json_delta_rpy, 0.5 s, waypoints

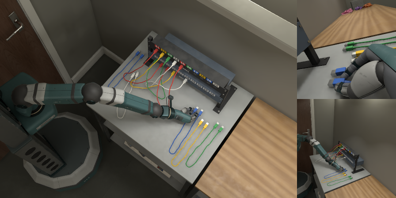R 695 -554 811, 85 -3 -53, -3 -100 1, 1, tips 17 35 124, 16 58 125, 6 44 69. Base. Camera 110 -866 2480, 25 29 -92, 75 -67 -1

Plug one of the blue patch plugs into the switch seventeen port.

{"arm": {"position": {"x": -2.0, "y": 9.7, "z": 28.0}, "rotation": {"roll": 0.6, "pitch": -0.1, "yaw": 0.0}, "grip": 0.00, "thumb": {"thumb_x": -0.4, "thumb_y": 12.0, "thumb_z": -4.0}, "index": {"index_x": 2.0, "index_y": -11.0, "index_z": -4.0}, "middle": {"middle_x": 0.1, "middle_y": 0.1, "middle_z": -5.4}}}
